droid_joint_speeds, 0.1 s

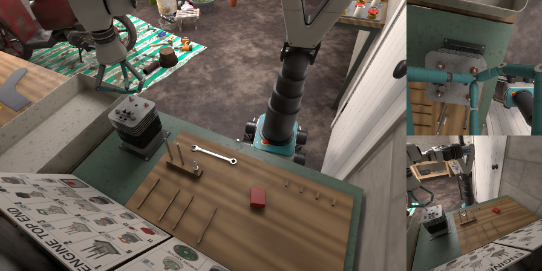R joints 70 85 -58 113 91 -100 -122, 458 -521 179, -1 -1 -100, -86 51 0, 7, tips 0 -8 167, 10 5 167, -9 5 167. Torso joints 316. Base. Camera 905 -74 662, -57 -25 -78, -32 94 -7

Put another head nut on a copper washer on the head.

[-0.04, 0.03, -0.02, 0.01, -0.02, 0.07, -0.02, 1.00, 0.000, 0.000, 0.000, 0.000, 0.000, 0.000, 0.000, 0.000, 0.000, 0.000, 0.000, 0.000, 0.00]
